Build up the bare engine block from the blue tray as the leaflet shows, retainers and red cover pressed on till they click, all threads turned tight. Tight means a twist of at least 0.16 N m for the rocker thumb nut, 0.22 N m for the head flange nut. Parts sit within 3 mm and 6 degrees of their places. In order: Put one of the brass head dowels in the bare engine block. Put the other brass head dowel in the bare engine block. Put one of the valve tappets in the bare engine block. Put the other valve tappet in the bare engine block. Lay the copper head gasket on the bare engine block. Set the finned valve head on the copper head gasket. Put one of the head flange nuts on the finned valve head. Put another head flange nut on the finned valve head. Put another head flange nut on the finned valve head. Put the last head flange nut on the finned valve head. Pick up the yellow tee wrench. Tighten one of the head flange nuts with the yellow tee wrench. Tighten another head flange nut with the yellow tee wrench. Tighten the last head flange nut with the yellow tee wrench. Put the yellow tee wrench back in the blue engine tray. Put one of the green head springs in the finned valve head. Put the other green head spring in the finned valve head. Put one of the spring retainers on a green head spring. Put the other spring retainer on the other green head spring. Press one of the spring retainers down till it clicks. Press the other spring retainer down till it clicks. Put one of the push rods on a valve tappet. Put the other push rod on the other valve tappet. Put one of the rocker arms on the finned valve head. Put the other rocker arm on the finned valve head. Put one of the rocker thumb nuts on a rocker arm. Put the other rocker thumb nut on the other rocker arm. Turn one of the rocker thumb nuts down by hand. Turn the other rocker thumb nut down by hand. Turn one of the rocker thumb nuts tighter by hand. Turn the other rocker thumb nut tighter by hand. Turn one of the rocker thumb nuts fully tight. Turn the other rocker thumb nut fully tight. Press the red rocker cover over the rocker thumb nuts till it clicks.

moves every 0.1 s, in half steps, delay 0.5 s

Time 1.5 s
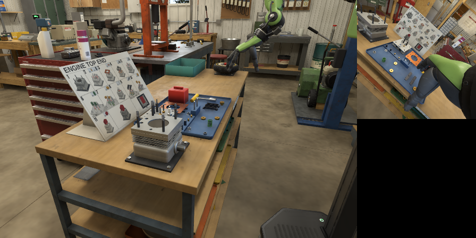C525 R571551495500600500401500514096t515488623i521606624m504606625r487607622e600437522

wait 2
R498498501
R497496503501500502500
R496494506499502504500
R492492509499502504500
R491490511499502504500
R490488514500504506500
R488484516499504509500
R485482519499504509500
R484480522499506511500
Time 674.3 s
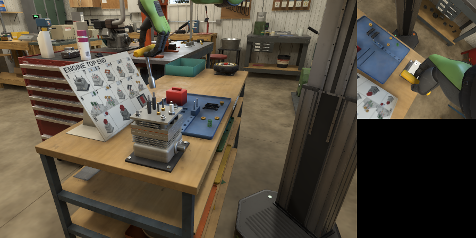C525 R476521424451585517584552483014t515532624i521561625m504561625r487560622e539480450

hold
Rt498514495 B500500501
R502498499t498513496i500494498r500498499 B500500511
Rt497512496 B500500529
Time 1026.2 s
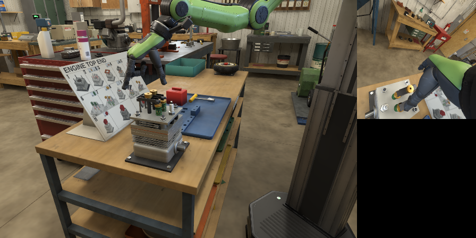C525 R476542406500600500408500460070t515488623i515604624m506543575r490540566e561497454

R504506501505490503500t500512500i500489500
R504506501506490504500t500510500i500488500
R503506501506490504500t500509500i500490500
R504506501507490502500t500507499i501491499m500500499r500500499
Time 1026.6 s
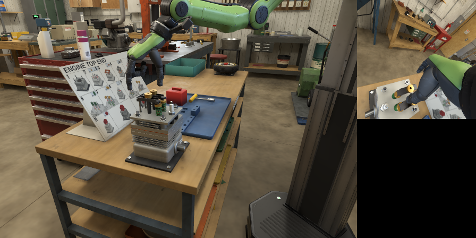C525 R476543406500600501409500458048t515504624i515590626m506543575r490540566e561497454

R504506501507490502500t500499500i500497500m500501500r501500500
R503504501506490504500t500503499i500494499r501500500
R503504501506492504500t501517496i502482495m500500498r500500498
R504504501505492503500t500502500i500498500m500499500r499500500
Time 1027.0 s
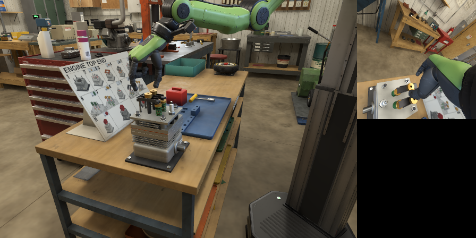C525 R477544406496600505413499452025t515519624i515574626m506543575r490540566e562499454

R503504501t500496501i499507501m500500501
R502502499503496501500
R500500500i499505501
R500500500
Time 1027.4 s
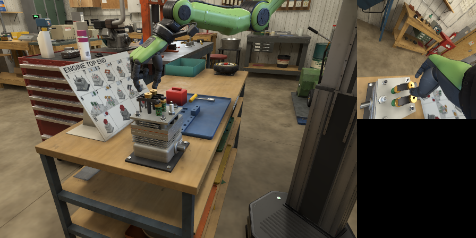C525 R478545407494599509416500446019t515523624i515569625m506544574r491540566e563499454

hold
hold
hold
hold
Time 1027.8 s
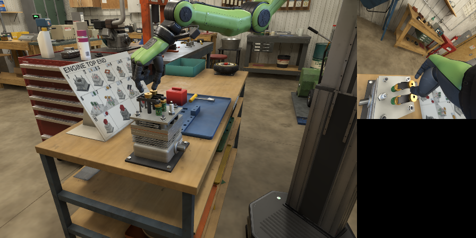C525 R478546407492599511418500442016t515525624i515568625m506544574r490540565e563500454

R502502499503496501500
R502504499505494503500
R502506499505492503500
R500508500505492503500
R500516500503494503500
R500520500
R503518501
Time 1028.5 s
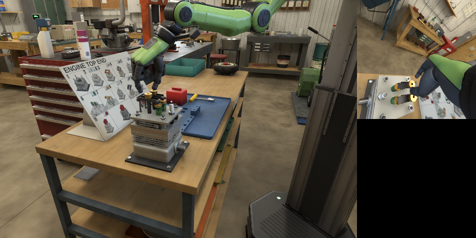C525 R478546407491599513420500440018t515524624i515570626m506544575r490540566e563500454

hold
hold
Rt502502501i500495500
Rt501509501i500494500
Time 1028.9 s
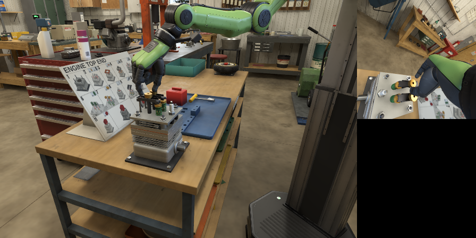C525 R478548407488598515423500437018t515523624i515570626m506544575r490540566e564500454

Ri500494500
Rt500504500i500494500
Rt500506498i501492498m500500499
Rt501520493i503481493m500500497r500500498
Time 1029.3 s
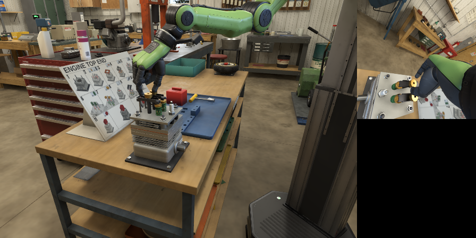C525 R478548407488598515423500437017t514525624i515570626m506544575r490540566e564500454

Rt503529488i505473488r500500497
Rt502523491i504478491m500500497
Rt502523491m500500497r500500497
Rt502526490i504475489m500500497r500500497
